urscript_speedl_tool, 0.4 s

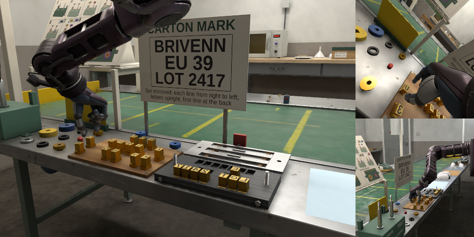R -221 195 678, 1 100 -2, 45 1 89, 17, tips 13 18 105, 13 60 106, 5 37 62, -8 34 55, -18 33 50. Base. Camera 242, 0 24 97, 100 1 0

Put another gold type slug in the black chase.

speedl(in_tool([0.007, 0.001, 0.002, 0.00, 0.00, -0.02]), a=5)
rq_move(200)
set_thumb([0.000, 0.000, 0.000])
set_index([0.000, 0.000, 0.000])
set_middle([0.000, 0.000, 0.000])
set_ring([0.000, 0.000, 0.000])
set_little([0.000, 0.000, 0.000])
set_base([0.000, 0.000, 0.000])
